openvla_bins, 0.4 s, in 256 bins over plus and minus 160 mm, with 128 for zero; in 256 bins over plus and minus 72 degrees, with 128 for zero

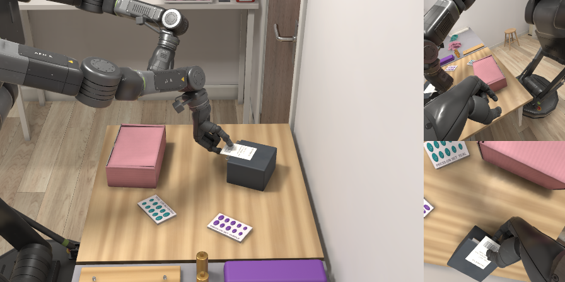R 38 18 1604, 80 59 3, -47 61 63, 10, tips 15 28 124, 15 63 126, 6 44 74, -10 40 67, -22 39 59. L -201 -166 1770, -35 75 56, 6 -58 81, 5, tips 14 -33 124, 16 -62 126, 6 -44 74, -10 -40 66, -21 -39 59. Base. Camera 1000, 1 -83 -57

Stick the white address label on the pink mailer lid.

128 128 128 128 128 128 5 128 131 128 129 123 128 128 128 128 128 128 128 128 128 128 128 128 128 128 128 128 14 128 128 128 128 128 128 128 128 128 128 128 128 128 128 128 128 128 128
